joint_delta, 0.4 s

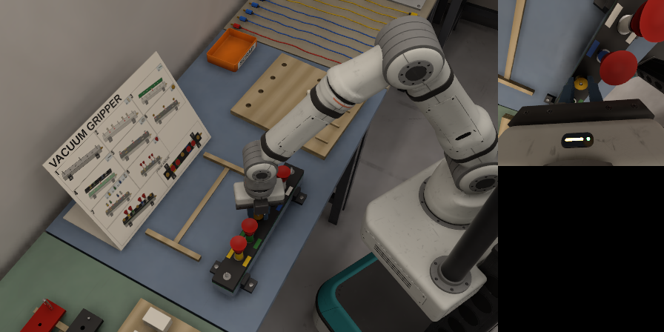R joints -61 30 115 0 35 87, 292 419 81, 1 0 -100, -43 -90 0, 24. Torso joints 489. Base. Camera -238 788 1177, 49 -32 -81, -54 -84 0

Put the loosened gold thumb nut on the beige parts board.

R500500500502503013476 B500500500
